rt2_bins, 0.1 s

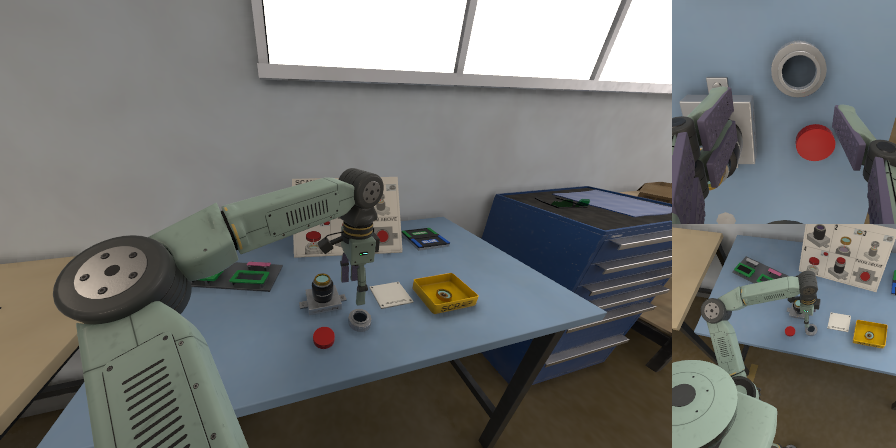R 665 -111 108, 0 0 -100, -99 -11 -1, 72. Base. Camera 247 -12 475, 90 -11 -42, -13 -99 0

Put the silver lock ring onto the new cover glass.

0 125 125 114 128 128 119 102 128 128 128
